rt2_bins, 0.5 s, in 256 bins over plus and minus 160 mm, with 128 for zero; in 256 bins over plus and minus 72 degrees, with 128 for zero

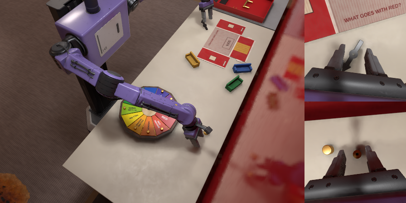R 740 -163 62, 44 5 -90, 11 -99 0, 48. L 404 725 66, 39 -18 -90, -42 -91 0, 48. Base. Camera 755 -627 1029, -28 47 -84, 85 52 0

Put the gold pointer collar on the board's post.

0 128 128 113 128 128 128 124 128 128 128 128 128 128 124 128 128 128
